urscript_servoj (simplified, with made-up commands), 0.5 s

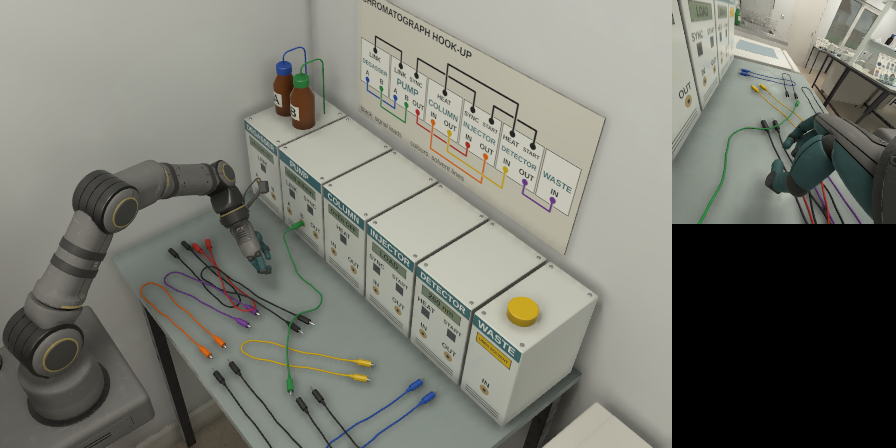R joints -12 38 10 87 133 -79 -10, 523 17 78, 39 -20 -90, -51 -86 -3, 10, tips 14 23 91, 14 55 92, 5 36 62. Torso joints 536. Base. Camera 21 -898 1163, 44 59 -68, 80 -61 -1
servoj([-0.2053, 0.6627, 0.1760, 1.5243, 2.3255, -1.3790, -0.1731])
rq_move(223)
set_thumb([0.014, 0.023, 0.091])
set_index([0.014, 0.055, 0.092])
set_middle([0.005, 0.036, 0.062])
set_torso([0.536])
set_base([0.000, 0.000, 0.0000])

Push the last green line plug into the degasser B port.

servoj([-0.0655, 0.6665, 0.0339, 1.5543, 2.5163, -1.4885, 0.0472])
set_thumb([0.014, 0.024, 0.091])
set_index([0.014, 0.055, 0.091])
set_middle([0.006, 0.036, 0.062])
set_base([0.000, 0.000, 0.0001])
